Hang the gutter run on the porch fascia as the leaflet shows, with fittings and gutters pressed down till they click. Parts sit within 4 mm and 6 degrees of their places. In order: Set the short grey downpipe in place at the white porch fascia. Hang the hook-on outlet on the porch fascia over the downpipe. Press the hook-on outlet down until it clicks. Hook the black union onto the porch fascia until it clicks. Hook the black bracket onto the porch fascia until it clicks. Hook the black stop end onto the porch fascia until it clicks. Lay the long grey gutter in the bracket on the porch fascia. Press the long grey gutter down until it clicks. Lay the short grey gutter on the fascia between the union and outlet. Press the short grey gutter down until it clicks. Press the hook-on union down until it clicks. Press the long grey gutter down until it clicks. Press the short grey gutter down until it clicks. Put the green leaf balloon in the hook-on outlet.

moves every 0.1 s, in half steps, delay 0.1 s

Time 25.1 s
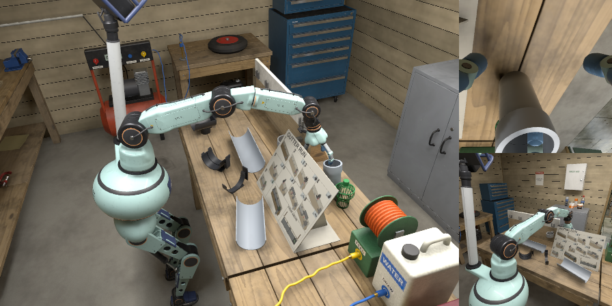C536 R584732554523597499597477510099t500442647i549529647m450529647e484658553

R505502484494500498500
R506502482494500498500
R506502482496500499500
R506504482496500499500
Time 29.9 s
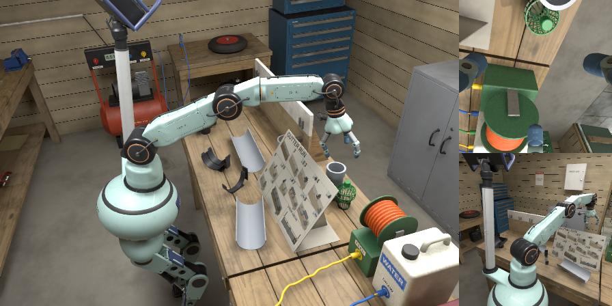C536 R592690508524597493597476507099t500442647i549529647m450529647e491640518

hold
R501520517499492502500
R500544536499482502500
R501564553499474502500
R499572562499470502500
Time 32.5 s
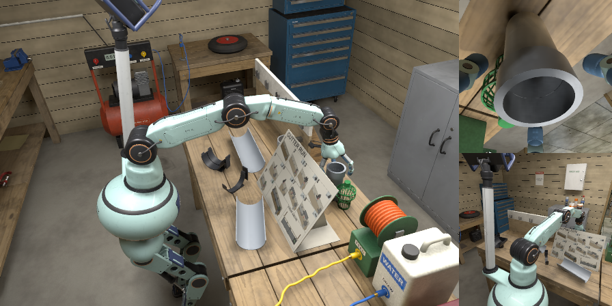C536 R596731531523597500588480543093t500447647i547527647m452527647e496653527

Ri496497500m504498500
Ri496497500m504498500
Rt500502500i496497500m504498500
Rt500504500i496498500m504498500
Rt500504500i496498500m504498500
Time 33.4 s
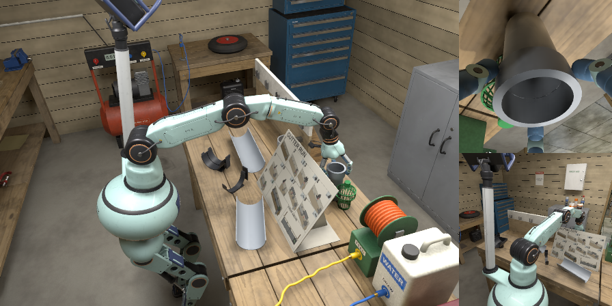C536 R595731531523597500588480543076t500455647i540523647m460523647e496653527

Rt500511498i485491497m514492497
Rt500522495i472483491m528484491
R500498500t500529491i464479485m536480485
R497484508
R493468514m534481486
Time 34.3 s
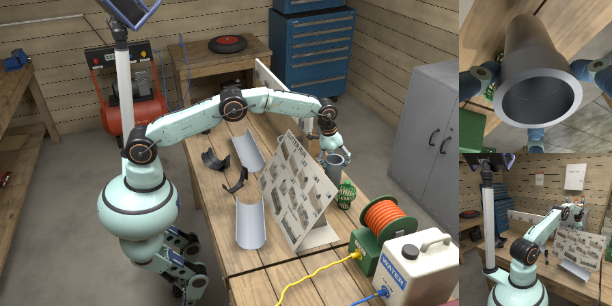C536 R593719536522597501588480543071t500457646i538521646m462522646e492643530

R471404536
R470400538500496500500
R469402539
R470402538501496503500
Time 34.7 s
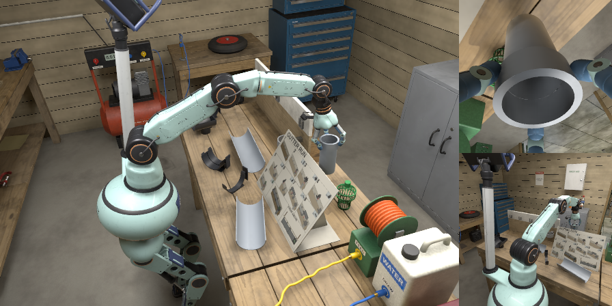C536 R587698544523597501586479546071t500457646i538521646m462522646e485631533

R470400538501494503500i464481485
R469400539
R462406542500496500500
R456414548500494500500
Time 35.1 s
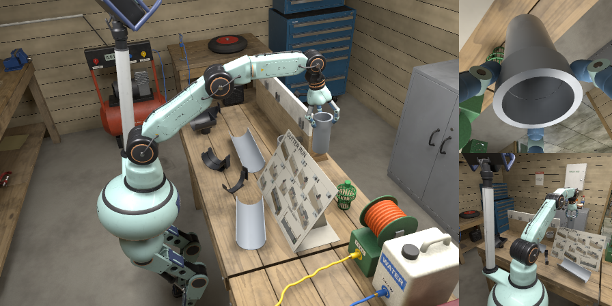C536 R580677553522598502585480548071t500457646i538522646m462522646e480625536

R446424553500494500500
R437438559500494500500
R425452565500494500500
R420470567500494500500
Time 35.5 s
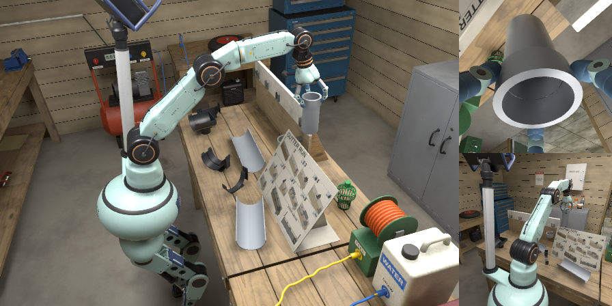C536 R568662565523597503583479552071t500457646i538522646m462522646e469614540

R415488566501492503500
R413506562501490503500
R417532545500490500500
R422556527500490500500
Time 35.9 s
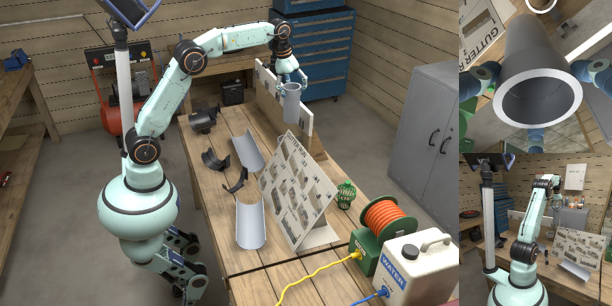C536 R549661579522597504579480557071t500457646i538522646m462522646e454602541

R436576506502490501500
R452588489502490501500
R466580482501492503500
R477560484499494502500
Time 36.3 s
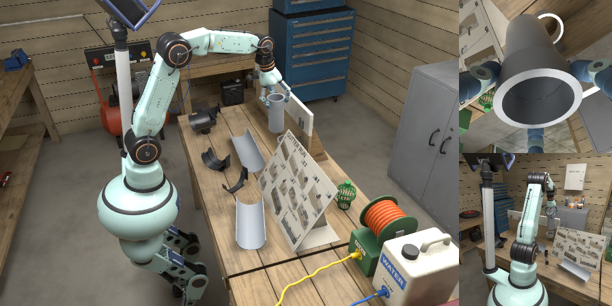C536 R536678580522597506575479563071t500457646i538522646m462522646e446598538

R487532491
hold
R500500500
hold
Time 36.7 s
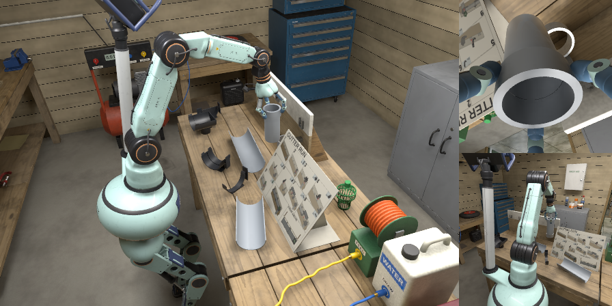C536 R534684578522597506574480564071t500457646i538522646m462522646e446597537

R503500502
R519506515i463481485m535482486
R539514528502500501500
R557524541501500503500
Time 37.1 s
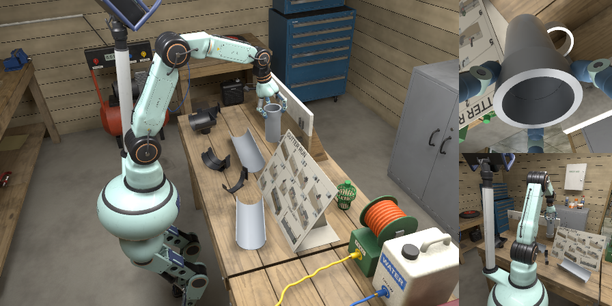C536 R536685580521598506574480564071t500457646i538522646m462522646e450600540

R568528546
R562528544
R547524534500500500500
R527520518
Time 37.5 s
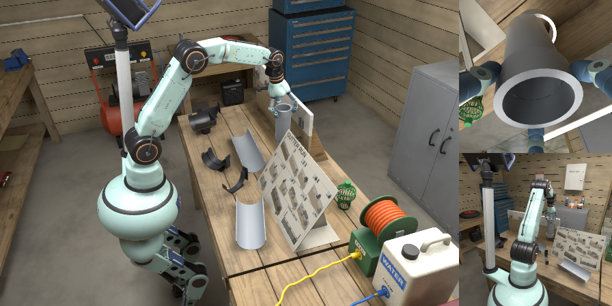C536 R550691589520598506574482564071t500457646i538522646m462523646e463611547

R510518507
R500518500
R498518499
R498512499
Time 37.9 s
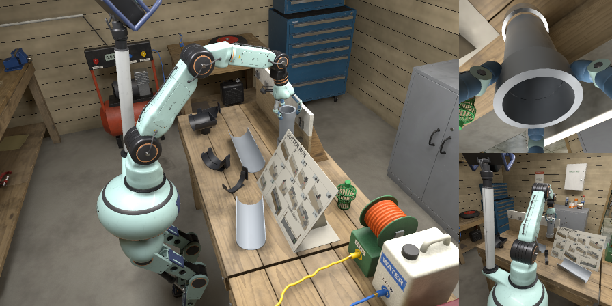C536 R552695591520598506574481564071t500457646i538522646m462523646e465613548

hold
hold
R500522500
R500548500
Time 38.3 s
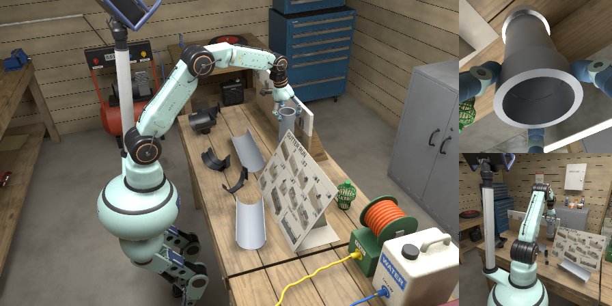C536 R552696591520598506574481564071t500457646i538522646m462523646e465613549

R500566500i463482484
R499574502
R499576502
R500572500
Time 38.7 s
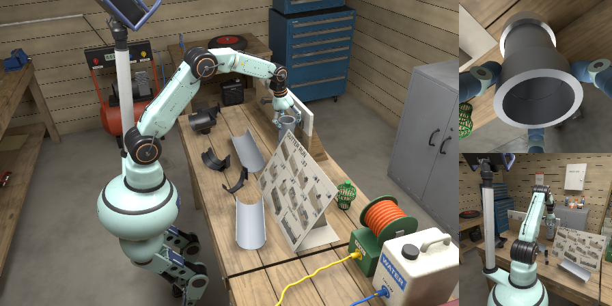C536 R552711591520598506574481564071t500457646i538522646m462523646e469617550

R500560500
R500546500
R500530500
R499522502
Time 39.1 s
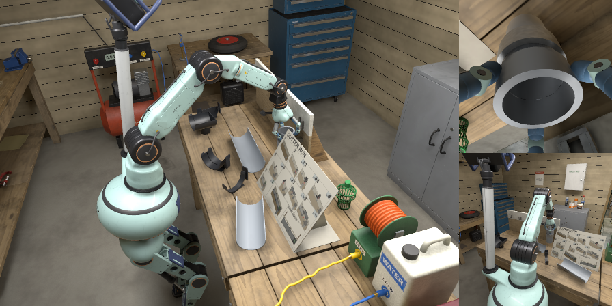C536 R552723591520598506574481564071t500457646i538522646m462522646e472621552

R500512500
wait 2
Rt500520495i472486491m528486492
R499500502t500507499i490495499m510495499
R499498502t500499500i501500500m499500500
R500496500t500497500i503501500m498501500
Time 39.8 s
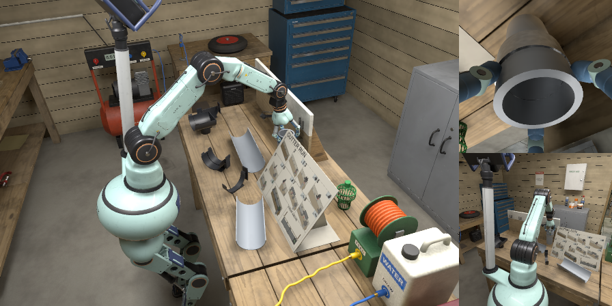C536 R551725591520598506574481564073t500456646i539523647m461523647e472621552

R500492500t500495500i504502500m496502500
R498484499t500488500i510506500m491506500
R494472498t500490500i508505500m491505500
R491464499t500494500i505503500m495503500
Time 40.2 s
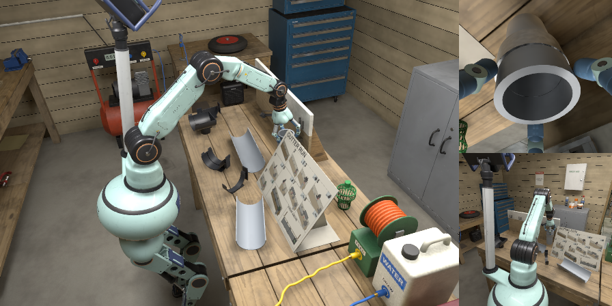C536 R551723591520598506574481564089t500447646i545526647m455526647e471619551

R491462499
R492466497
R497480498
hold
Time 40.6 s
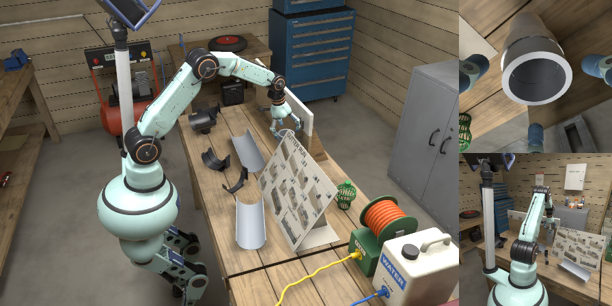C536 R550715590520598506574481564095t500444646i548528647m452528647e468616550

R500500500
hold
R496500502500498500500t500507500i495497500m505497500
R481500518499482502500t500513500i490494500m510494500
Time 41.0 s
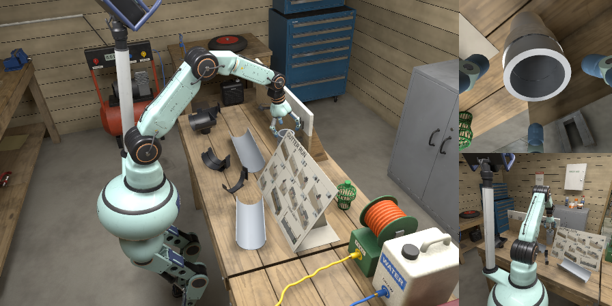C536 R549715590520598506574481565093t500445646i547528647m452528647e467616550

R463500538496466502500t500512500i490494500m510494500
R447500554492452502500t500512500i490494500m510494500
R438500564492442502500t500511500i490494500m510494500
R433500568493438503500t500511500i489494500m510494500
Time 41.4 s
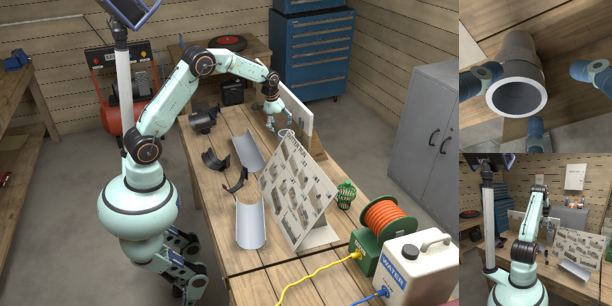C536 R539715601516598507548486586064t500461647i535520647m465521647e464614554

R433500568494440501500t500512500i489494500m511494500
R432502565494440501500t500501500i498499500m502499500
R432502565494438501500t500511497i486492495m514492495
R434500567497438501500t500503500i496497500m504497500
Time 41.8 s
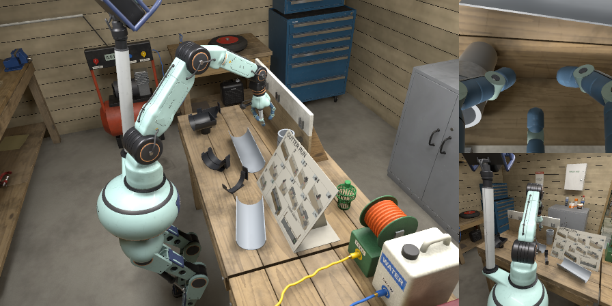C536 R524715616512599509504490599044t500470646i526515646m474515646e459613559

R434500567497438501500t500511497i486492495m514492495
R434500567497440501500t500522490i473484484m527484484
R432502565498438499500t500505499i493496498m507496498
R435504565500438500500t500491504i511506505m489506505
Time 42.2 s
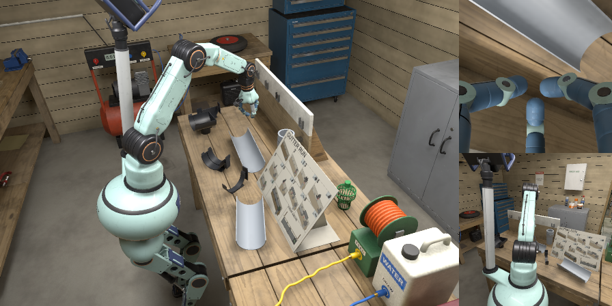C536 R509715630507599512459492591000t500489640i506502638m494503638e454613564

R434506567500438500500
R433508568501440498500m489507505
R431512567501440498500
R431516567502438497500
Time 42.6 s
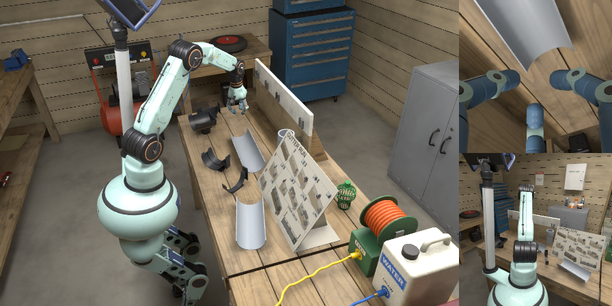C536 R494717645502599514423493563035t500474647i522512646m478513646e451615572

R434520567504438498500
R434524567504438498500
R434524567505438496500
R434526567505440496500
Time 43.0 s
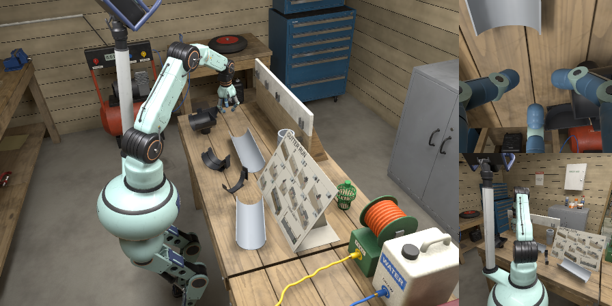C536 R480722660498599516402494521036t500474647i523513646m478513647e447620580

R434528567505440496500
R435528565508440496500
R436526563508440496500
R445522554507450497500
